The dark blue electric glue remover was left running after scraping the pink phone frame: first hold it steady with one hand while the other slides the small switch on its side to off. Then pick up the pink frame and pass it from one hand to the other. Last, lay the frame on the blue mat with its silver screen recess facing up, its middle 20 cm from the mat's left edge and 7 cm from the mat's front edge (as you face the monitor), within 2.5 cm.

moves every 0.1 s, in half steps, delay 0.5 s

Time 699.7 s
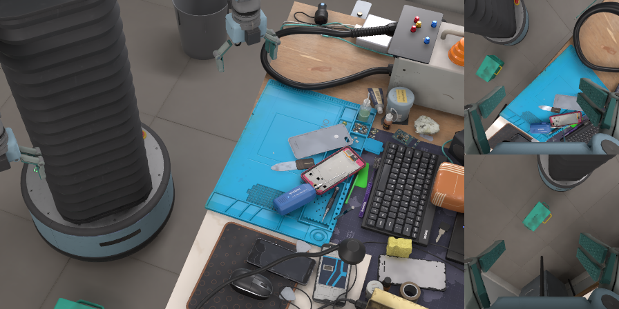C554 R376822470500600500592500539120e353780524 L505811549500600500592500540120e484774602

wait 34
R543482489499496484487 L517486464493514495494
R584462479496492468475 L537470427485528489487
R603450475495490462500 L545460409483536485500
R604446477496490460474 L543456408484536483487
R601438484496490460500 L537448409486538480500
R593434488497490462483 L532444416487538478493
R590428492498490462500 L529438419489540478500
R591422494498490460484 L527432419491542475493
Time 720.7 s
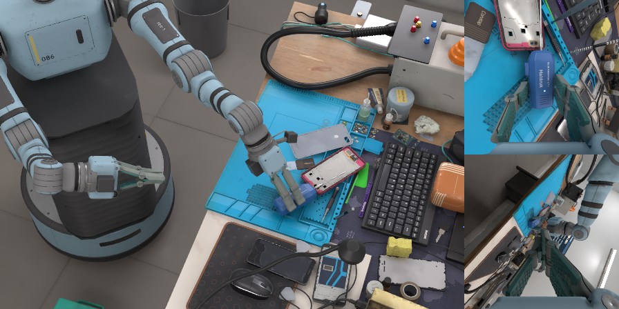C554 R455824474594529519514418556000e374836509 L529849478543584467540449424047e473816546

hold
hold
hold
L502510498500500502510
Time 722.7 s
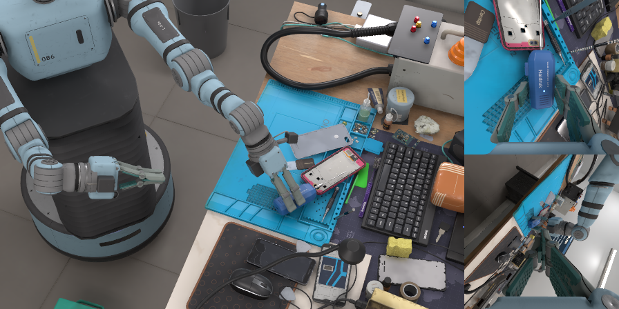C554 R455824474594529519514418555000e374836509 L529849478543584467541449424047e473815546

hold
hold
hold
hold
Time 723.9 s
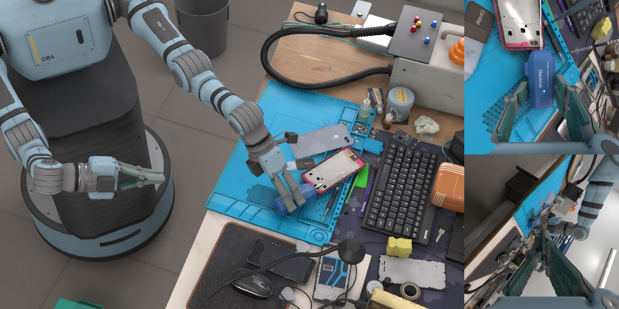C554 R455824474594529519514418555000e374836509 L529849478543584467541449424047e473815546

hold
hold
hold
hold
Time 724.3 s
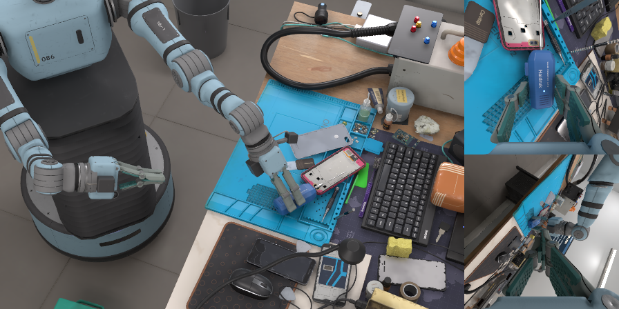C554 R455824474594529519514418555000e374836509 L529849478543584467541449424047e473815546

hold
hold
hold
hold
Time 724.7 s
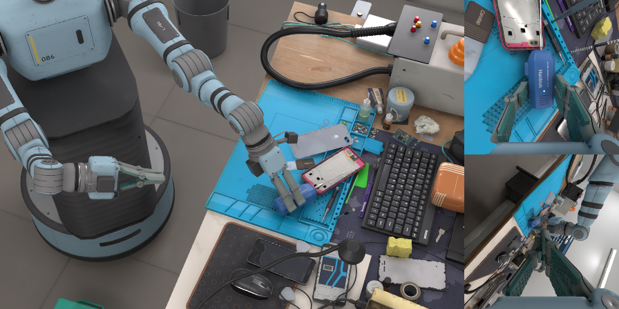C554 R455824474594529519514418555000e374836509 L529849478543584467541449424047e473815546

hold
hold
hold
hold
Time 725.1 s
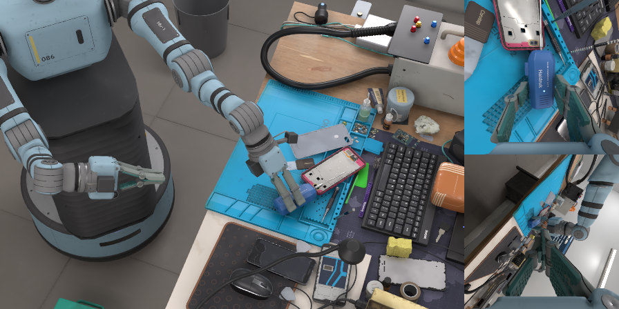C554 R455824474594529519514418555000e374836509 L529849478543584467541449424047e473815546

hold
hold
hold
hold
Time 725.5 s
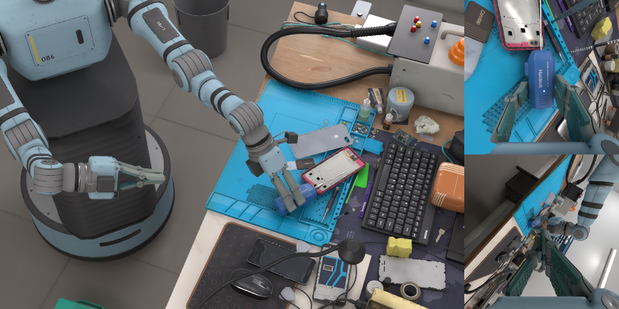C554 R455824474594529519514418555000e374836509 L529849478543584467541449424047e473815546

hold
hold
hold
L498494502
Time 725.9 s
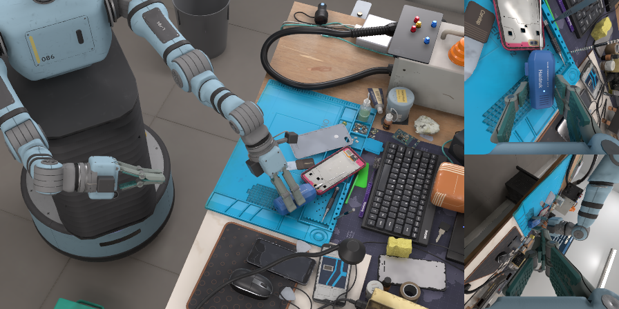C554 R455824474594529519514418555000e374836509 L529849478543584467541449424047e473815546

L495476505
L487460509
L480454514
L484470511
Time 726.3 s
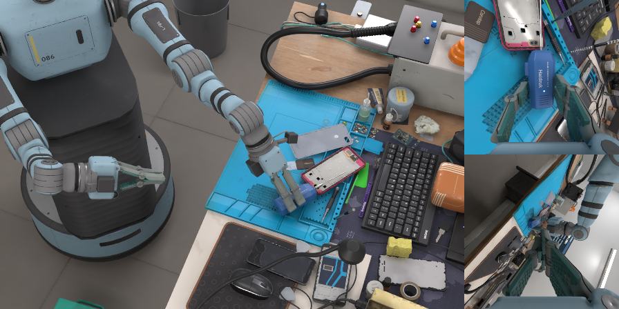C554 R455824474594529519514418555000e374836509 L529849478543584467541449424047e473815546

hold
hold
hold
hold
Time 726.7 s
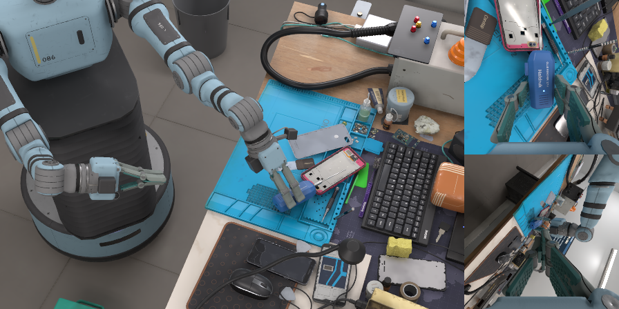C554 R455825474594529519514418555000e374836509 L528844479543584466541449424048e473817546

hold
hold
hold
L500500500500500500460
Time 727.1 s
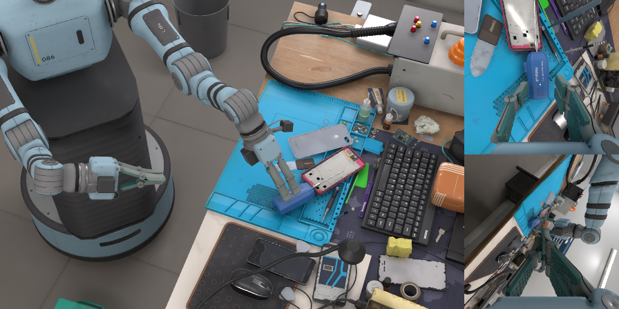C554 R455825474594529519514418555000e374836509 L527842480543584467541449424048e473817546

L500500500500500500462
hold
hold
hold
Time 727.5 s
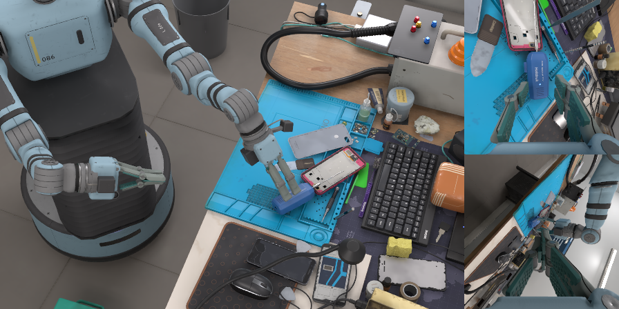C554 R455825474594529519514418555000e374836509 L526841480543584467541449424041e473817546

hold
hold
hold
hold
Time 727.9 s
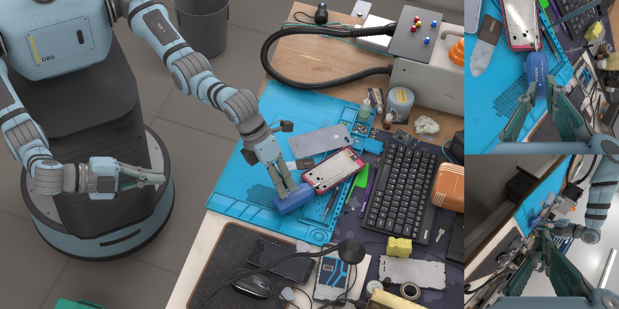C554 R455825474594529519514418555000e374836509 L527842480543584467541449424000e473817546

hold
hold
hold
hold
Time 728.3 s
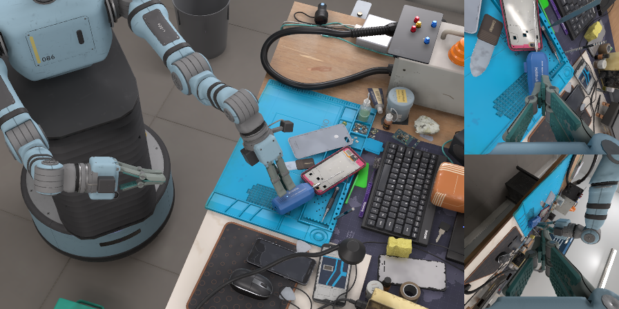C554 R455825474594529519514418555000e374836509 L527842480543584467541449424000e473817546

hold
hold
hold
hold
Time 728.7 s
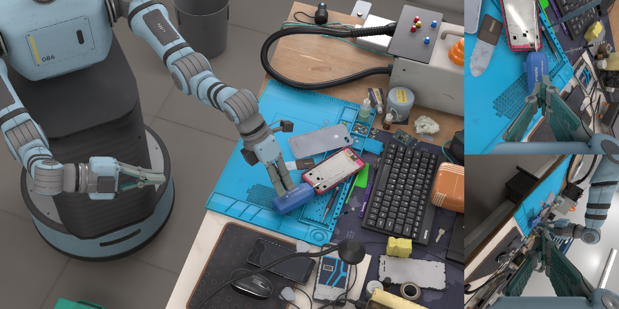C554 R455825474594529519514418555000e374836509 L527842480543584467541449424000e473817546

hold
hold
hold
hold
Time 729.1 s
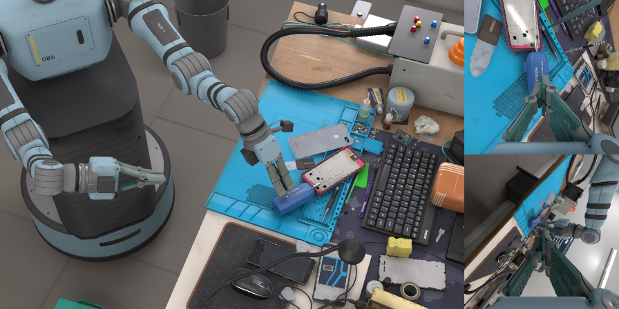C554 R455825474594529519514418555000e374836509 L527842480543584467541449424000e473817546

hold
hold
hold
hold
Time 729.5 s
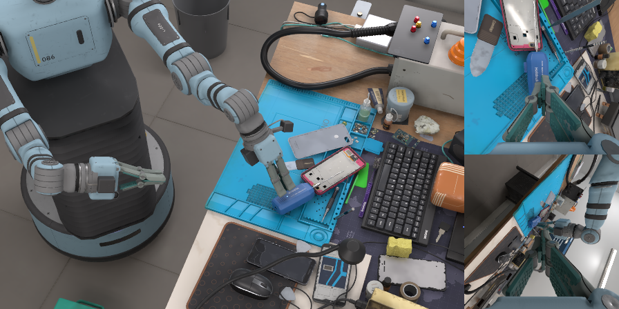C554 R455825474594529519514418555000e374836509 L527842480543584467541449424000e473817546

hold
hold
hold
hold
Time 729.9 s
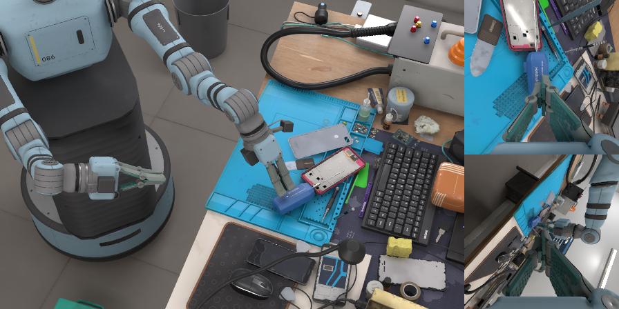C554 R455825474594529519514418555000e374836509 L527842480543584467541449424000e473817546

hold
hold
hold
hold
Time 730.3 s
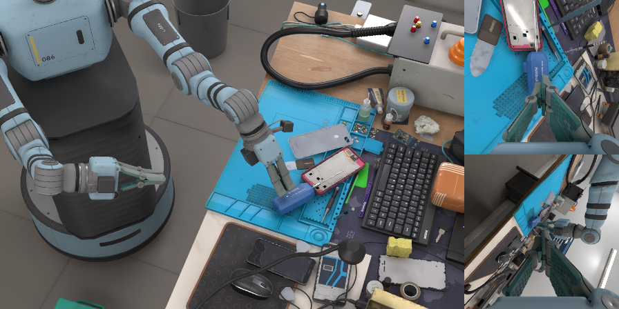C554 R455825474594529519514418555000e374836509 L527842480543584467541449424000e473817546

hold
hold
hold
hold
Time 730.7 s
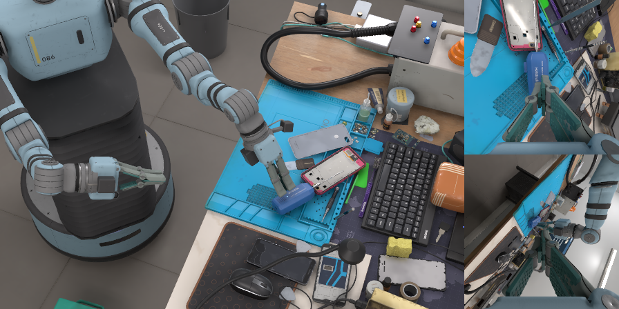C554 R455825474594529519514418555000e374836509 L527842480543584467541449424000e473817546

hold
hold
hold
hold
